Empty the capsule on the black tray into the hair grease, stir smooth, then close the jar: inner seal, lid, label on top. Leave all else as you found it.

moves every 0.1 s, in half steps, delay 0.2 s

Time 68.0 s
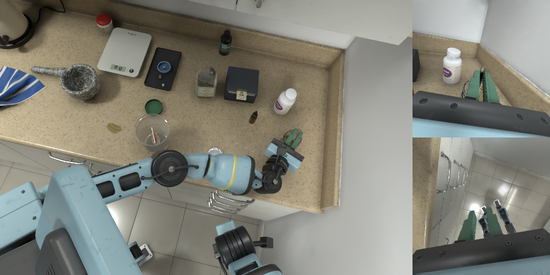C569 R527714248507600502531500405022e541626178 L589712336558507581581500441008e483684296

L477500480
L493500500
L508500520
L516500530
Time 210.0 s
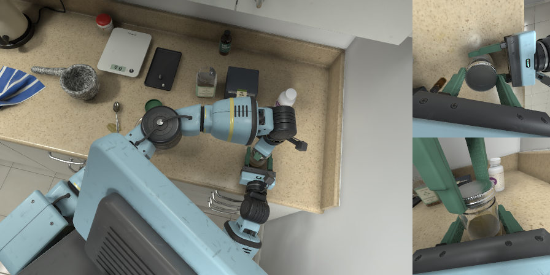C569 R557730326517518597599500483064e518749207 L558718321500600500437500422061e481665316

L500504497
hold
L499506499
hold
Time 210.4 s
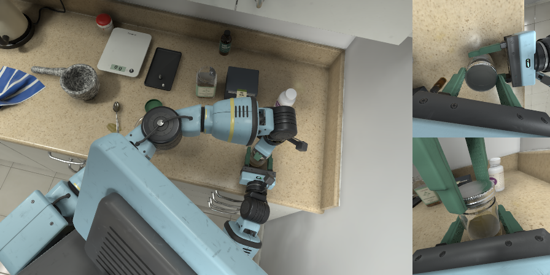C569 R557730326517517597599500483064e518750207 L558718321500600501437501422061e480665316

L497506500
hold
L497506503
hold
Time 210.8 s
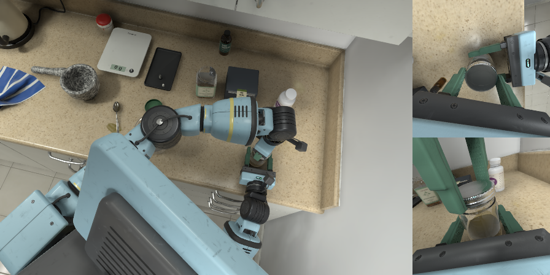C569 R557730326517517597599500483064e518750207 L558718321501600501437501422061e480665317

L498506504
L501506504
hold
L501506504
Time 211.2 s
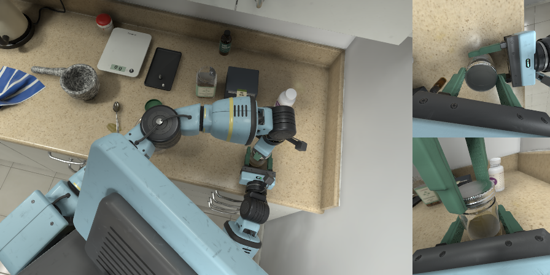C569 R557730326517518597599500483064e518749208 L558718321501600500437500422061e480665316

L503506506
L504506504
L504506502
L506506500
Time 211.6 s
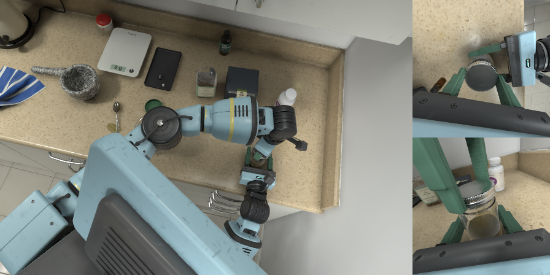C569 R557730326517518597599500483064e518749208 L558718321500600500437500422061e481665316

hold
L506506497
L504504496
L503504494
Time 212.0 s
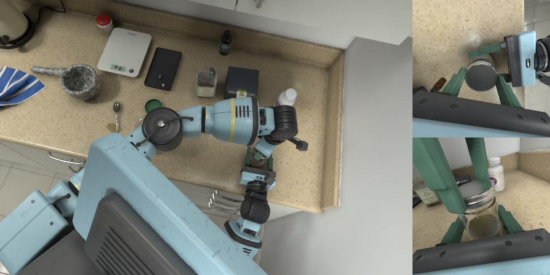C569 R557730326517518597599501483064e518749208 L558718321499600500437500422061e481665315

L500504494
L500506494
L499506493
L498504491
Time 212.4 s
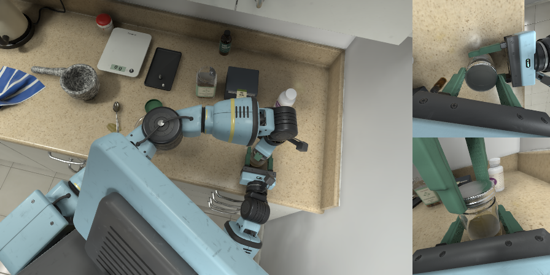C569 R557730326517517597599500483064e518750207 L558718320500600501437501422061e481665316

L496506493
L496506496
hold
L494506497
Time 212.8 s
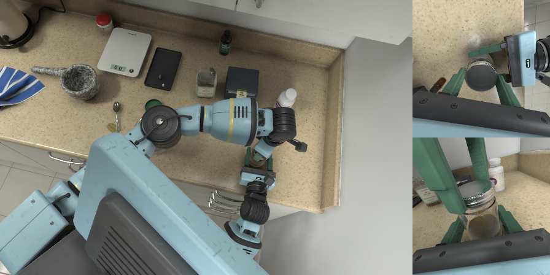C569 R557730325517517597599500483064e518750207 L558718320501600501437501422061e480665317

L494506500
L496506501
L496506504
hold
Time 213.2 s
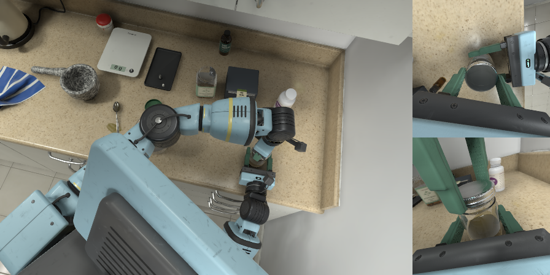C569 R556730325517518597599499483064e517750207 L558718320501600501437501422061e479665317

L498508504
L498508507
L500506508
L502506509
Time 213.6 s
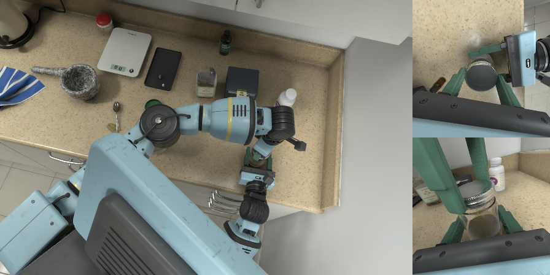C569 R556730326517518597599500483064e517749208 L557718321501600500437501422061e480665317

L502508509
L502506509
L504506507
L505506509
